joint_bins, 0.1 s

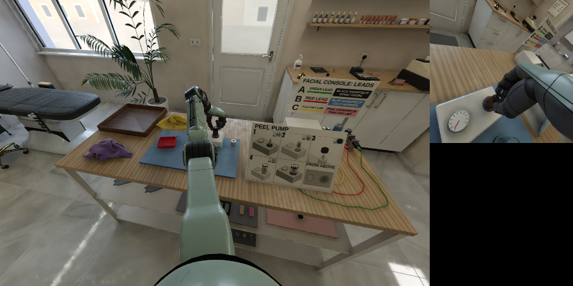R joints -10 70 36 -35 -93 66, 875 31 145, 0 0 -100, 47 -88 0, 22, tips 19 33 149, 31 74 150, 8 74 150, -14 48 79. Torso joints 553. Camera 114 4 691, 75 3 -66, 4 -100 0

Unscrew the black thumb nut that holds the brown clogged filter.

128 128 128 128 128 128 15 129 133 126 127 127 127 128 126 127 128 128 127 128
